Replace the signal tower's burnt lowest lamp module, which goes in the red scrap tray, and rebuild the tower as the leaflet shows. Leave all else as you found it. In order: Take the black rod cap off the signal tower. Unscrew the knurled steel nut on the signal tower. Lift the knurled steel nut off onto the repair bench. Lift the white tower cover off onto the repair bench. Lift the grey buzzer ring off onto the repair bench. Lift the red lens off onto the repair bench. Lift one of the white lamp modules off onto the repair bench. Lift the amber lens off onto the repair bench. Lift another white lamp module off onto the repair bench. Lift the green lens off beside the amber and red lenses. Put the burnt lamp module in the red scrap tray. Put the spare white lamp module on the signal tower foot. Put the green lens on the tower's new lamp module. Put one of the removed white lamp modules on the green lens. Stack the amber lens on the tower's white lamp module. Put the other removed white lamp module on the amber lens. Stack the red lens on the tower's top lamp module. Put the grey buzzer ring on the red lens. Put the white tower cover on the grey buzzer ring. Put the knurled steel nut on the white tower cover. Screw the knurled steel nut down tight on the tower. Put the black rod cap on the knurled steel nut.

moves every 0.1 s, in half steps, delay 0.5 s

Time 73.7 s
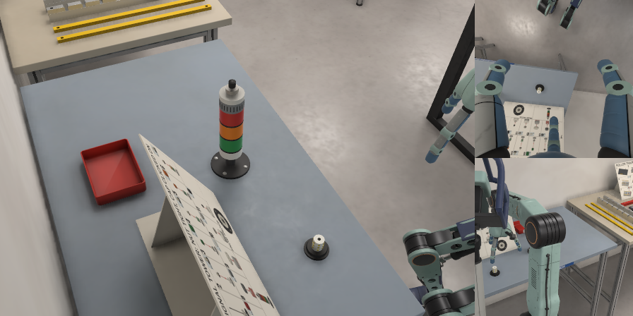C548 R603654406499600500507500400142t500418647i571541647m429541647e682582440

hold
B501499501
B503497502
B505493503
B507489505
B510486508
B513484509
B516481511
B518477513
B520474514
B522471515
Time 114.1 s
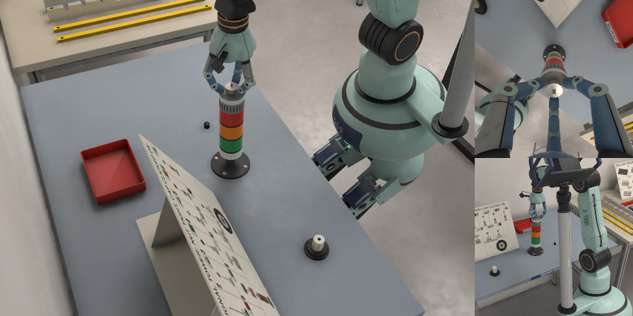C548 R499668457500600500441500581033t500476646i521512646m479512646e570587502

R500500500502566501500
R500498500502524501500
hold
hold
Rt500504500i496498500m504497500
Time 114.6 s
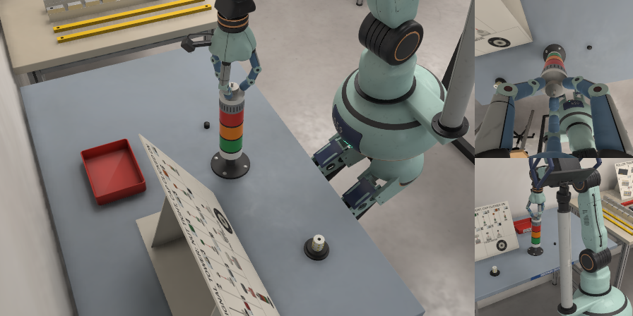C548 R499668457500600500540500592033t500476646i521512646m479512646e570587502

R500500500500498500500
R500500500500496500500t500504500i496498500
R500500500500490500500t500504500i496497500m499500500
R500500500500472500500t500499500i496497500m499500500
R500502500500448500500t500505498i494496497m508496497
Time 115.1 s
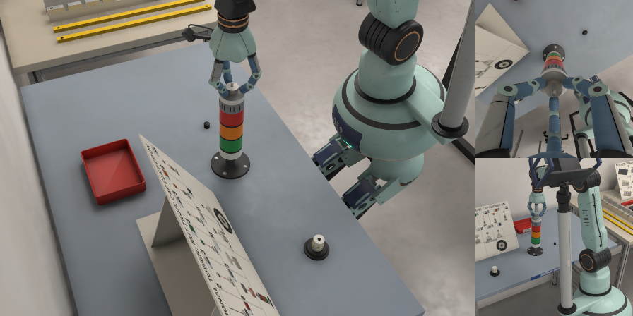C548 R499668457500600500565500576033t500476646i521512646m479512646e570587502

R500502500498420499500t500510495i488492493m515492493
R501500498498398499500i490492494
R501500498499392502500t500511495i489491493m513492493
R501500498499388502500t500512495i487489492m515491492
R501498498500388500500t500514494i485488490m516490491
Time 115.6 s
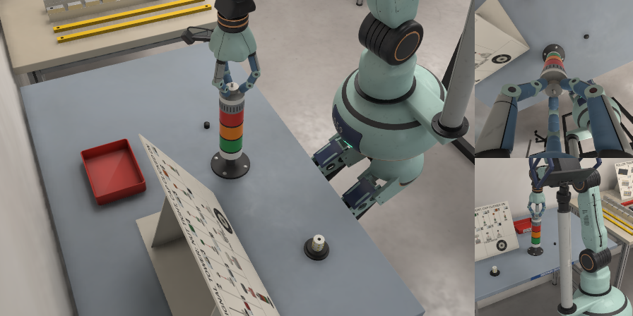C548 R499668457500600500552500585026t500479647i516511647m480511647e570587502

R500498500500390500500t500515493i483486489m518489490
R500498500498390499500
R501498498498388499500
R501498498500388500500m517488490
R501498498500386500500
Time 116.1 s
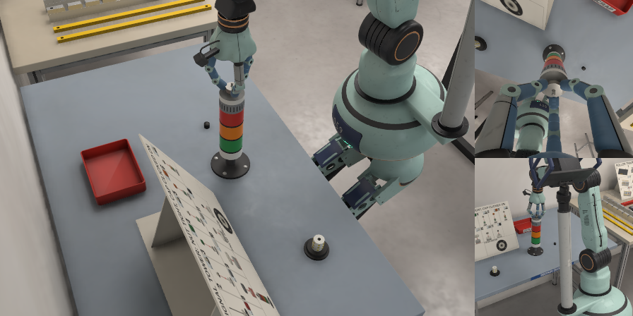C548 R499668457500600500460500592022t500481646i515511646m484510646e570587502

R502498501500388500500
R502498501498390499500
R502498501498390499500
R502498501499390502500i484485489
R502498501499388502500
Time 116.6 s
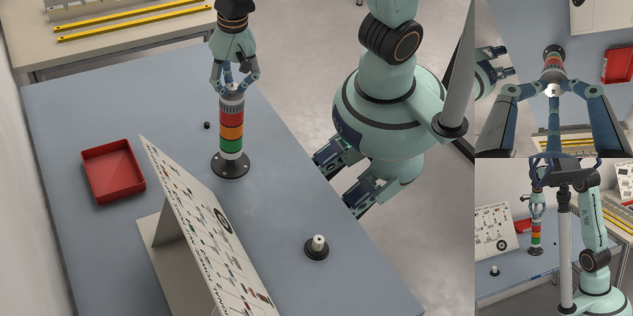C548 R499668457500600500401500511022t500481646i515510646m484510646e570587502

R502498501500388500500
R502498501500388500500
R502498501500388500500
R499498502500390500500
R499498502500388500500
